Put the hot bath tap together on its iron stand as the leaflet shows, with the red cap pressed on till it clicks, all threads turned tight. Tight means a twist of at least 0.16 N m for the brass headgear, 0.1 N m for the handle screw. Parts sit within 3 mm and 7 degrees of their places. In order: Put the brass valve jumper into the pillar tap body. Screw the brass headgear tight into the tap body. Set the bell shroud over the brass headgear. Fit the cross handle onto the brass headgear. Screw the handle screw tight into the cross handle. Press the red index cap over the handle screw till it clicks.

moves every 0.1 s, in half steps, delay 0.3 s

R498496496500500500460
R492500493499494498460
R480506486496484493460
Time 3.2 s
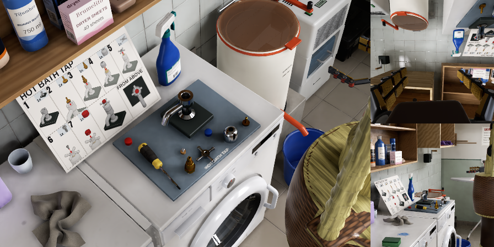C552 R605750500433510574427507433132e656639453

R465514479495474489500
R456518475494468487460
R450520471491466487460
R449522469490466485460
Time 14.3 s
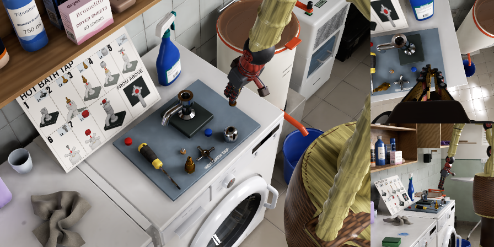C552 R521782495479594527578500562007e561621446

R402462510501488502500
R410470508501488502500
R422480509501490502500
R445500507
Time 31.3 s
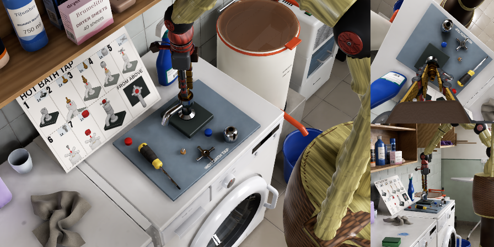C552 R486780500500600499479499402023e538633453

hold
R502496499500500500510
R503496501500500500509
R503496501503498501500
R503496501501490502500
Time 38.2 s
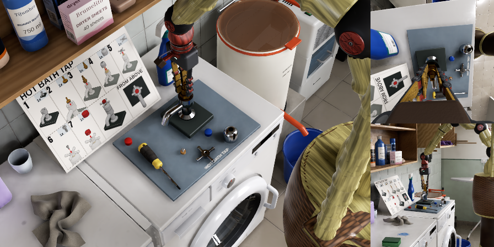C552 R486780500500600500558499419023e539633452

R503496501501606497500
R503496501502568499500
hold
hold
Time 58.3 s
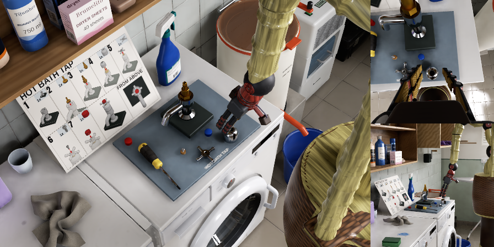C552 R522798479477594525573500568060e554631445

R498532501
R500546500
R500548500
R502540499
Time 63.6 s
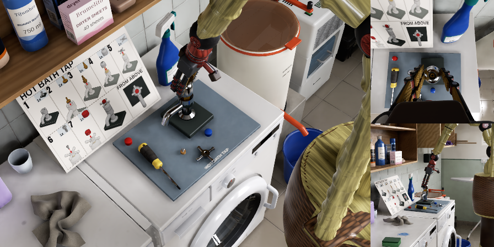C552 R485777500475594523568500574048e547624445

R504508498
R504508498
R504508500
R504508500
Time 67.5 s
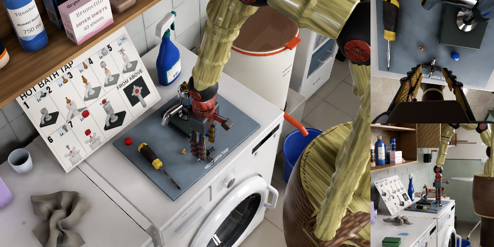C552 R501807461500600500555500584060e532639442

hold
R502500499500500500466
R501512497
R503522496
R503518496
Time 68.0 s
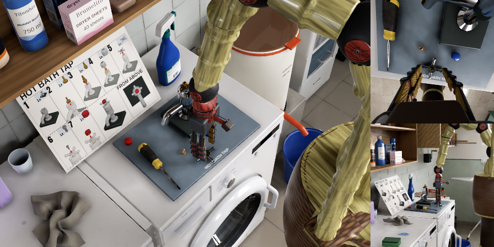C552 R501807461500600500555500584060e531640442

hold
hold
hold
hold
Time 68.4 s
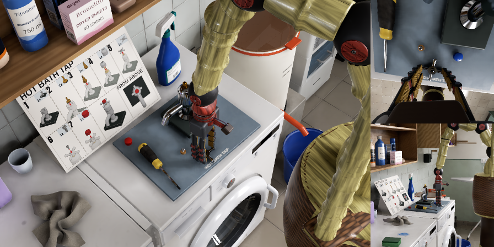C552 R501811461500600500555500584054e530643442

hold
R503496501500500500474
hold
hold
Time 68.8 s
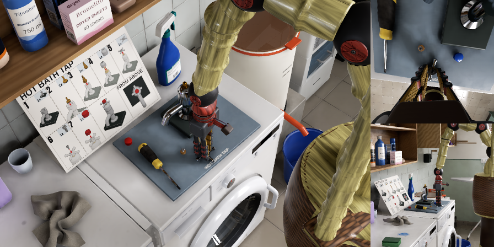C552 R500811461500600500555500584026e530643442

hold
hold
hold
hold
hold
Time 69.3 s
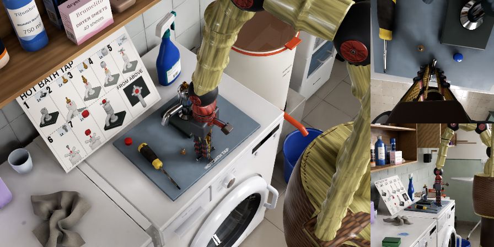C552 R500811461500600500555500584016e530643443

hold
R504478498
R502450499500498500500
R502422499500496500500
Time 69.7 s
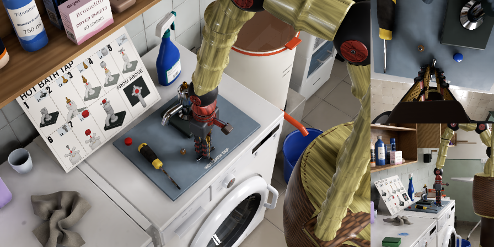C552 R500811461500600500555500584015e530643442

R504404498500494500500
R502396499500492500500
R499392503499490498500
R496394511499490498500
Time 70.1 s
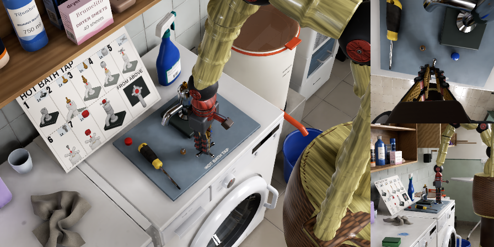C552 R500802461500600500554500584015e533636440

R492398524499492498500
R485408543499494498500
R478420560499494498500
R473438576
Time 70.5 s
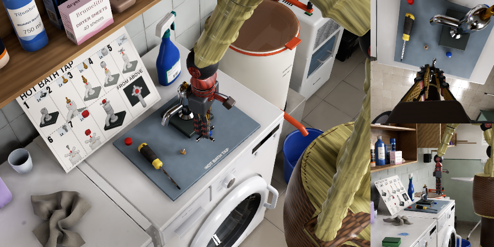C552 R500783461500600500549500587015e544620433

R469458587
R466472595501500502500
R466478595
R471486586
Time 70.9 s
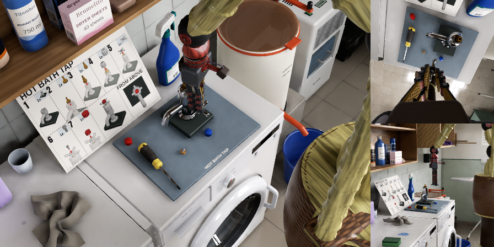C552 R496764473501600500544500590015e549614434

R476498574
R485512547
R494522523
R500520504
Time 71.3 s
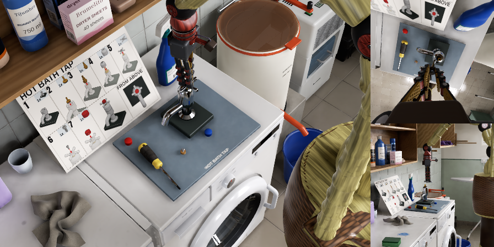C552 R488760493500600499544500590015e547619443

R504508498
hold
hold
hold
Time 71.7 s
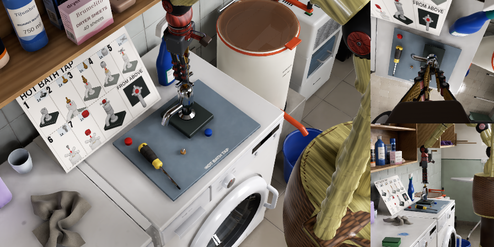C552 R486764500500600500544500590015e544624448

R503498501500502500500
R504500500500506500500
R506502499500506500500
R505506497500504500500
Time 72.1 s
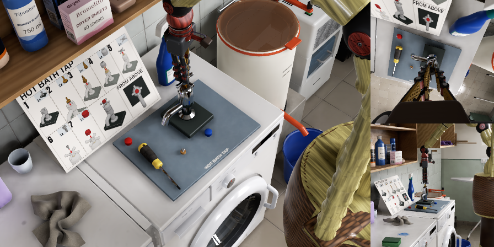C552 R486765500500600500544500590015e544624448

R504508498
R504508498
R504508498
R504508498
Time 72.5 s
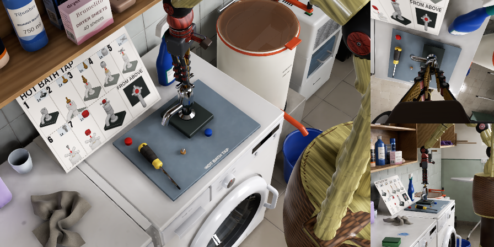C552 R486766500500600500547500588015e543625448

R504508498
hold
R504496498
hold
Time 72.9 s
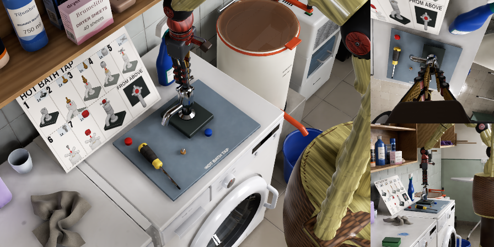C552 R486768500500600500548500588015e542626449

hold
hold
hold
hold
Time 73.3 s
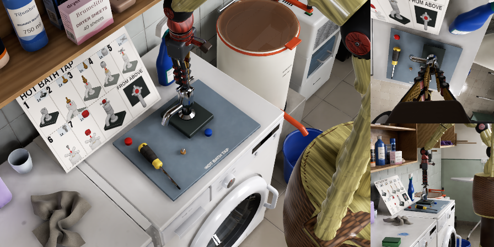C552 R486769500500600500548500588015e542626449

R504496498500500500510
R504494498500500500508
hold
R504490498
R502472490498494501500
R500454478498486501500
R497466453500476500500
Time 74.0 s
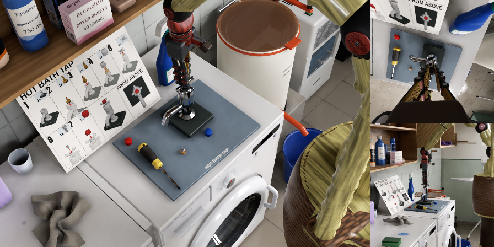C552 R486769500500600500548500588017e542626449

R494492429500466500500
R493512417500462500500
R491514422500460500500
R492518430498460501500
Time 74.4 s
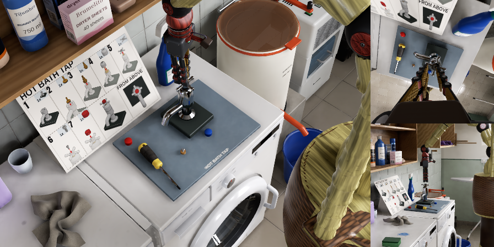C552 R486762495500600500539500592023e544621444

R495522436498460501500
R499532443498462501500
R498538450498462501500
R499552456498460501500
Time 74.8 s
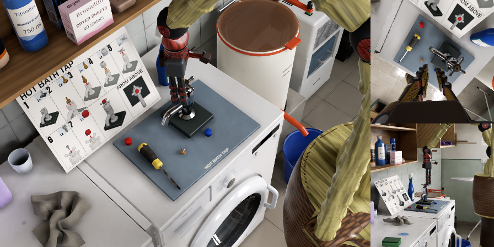C552 R483766478500600500511499599023e542620437

R498566463498460501500
R500582473498462501500
R503594483499466503500
R503598492501470502500
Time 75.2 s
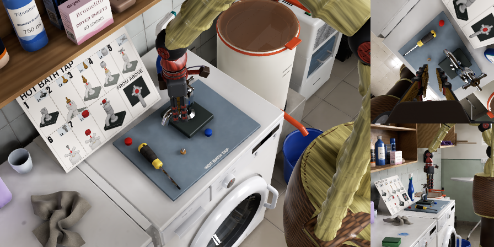C552 R482773469500600500486500599023e537624434

R503588496501474502500
R504570498501482502500
R504548498
R504524498501498502500
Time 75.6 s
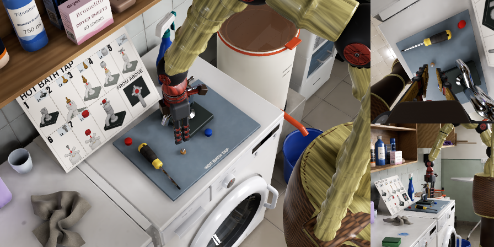C552 R481792464500600499460501592023e528636437

hold
R504496500
hold
hold
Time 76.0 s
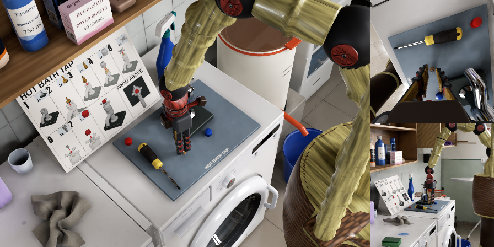C552 R481807463501600500451500587023e524645440

hold
hold
R500496500
hold
hold
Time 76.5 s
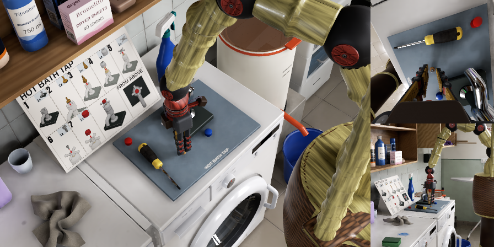C552 R481807464500600500451500587023e524645440

hold
R506508499
R508516498
R505520497
R500512500
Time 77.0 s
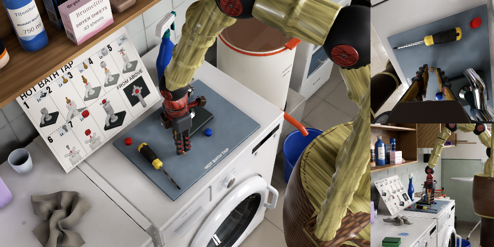C552 R481807464500600500451500587023e524645440

R502506499
hold
hold
hold
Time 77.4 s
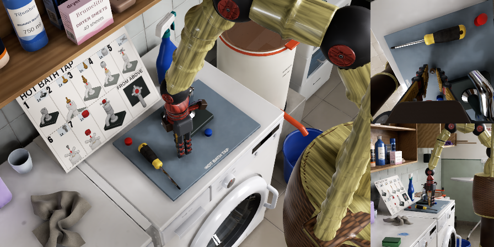C552 R481811463500600500451500587023e522648441

R502496499500500500477
hold
hold
hold
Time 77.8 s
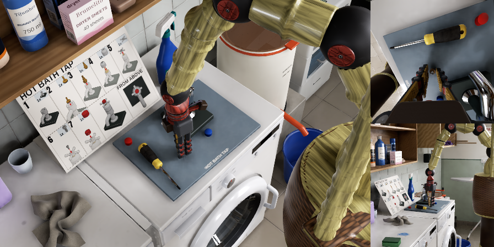C552 R482811463500600500451500587023e522648441

hold
hold
hold
hold
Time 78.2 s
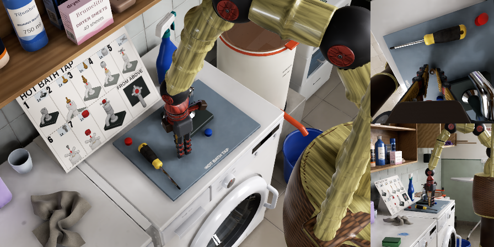C552 R481811463500600500451500587021e522648441

hold
hold
R504492500
R504468500500494500500
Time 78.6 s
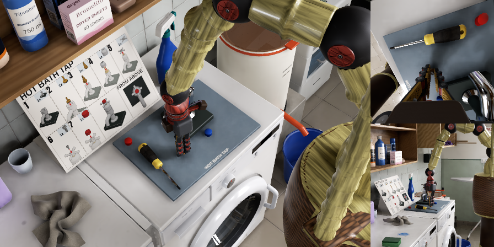C552 R481811463500600500451500587010e522648441

R502438499498488501500
R502412499498478501500
R504404500500470500500
R502404504500464500500
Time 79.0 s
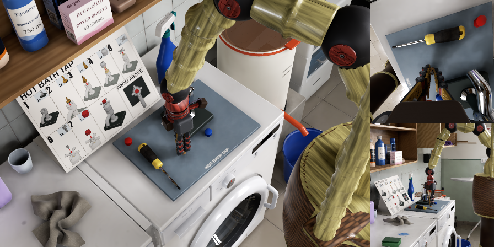C552 R481807464500600500448500585010e523646440

R502410508499462498500
R502416517499462498500
R506422526499462498500
R509430536499462498500
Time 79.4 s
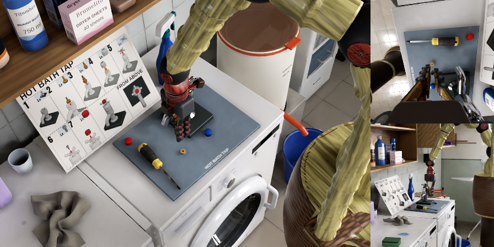C552 R482788464499600500431499572010e531632436

R509436545500464500500
R510442557500464500500
R513448572500464500500
R513454585500466500500
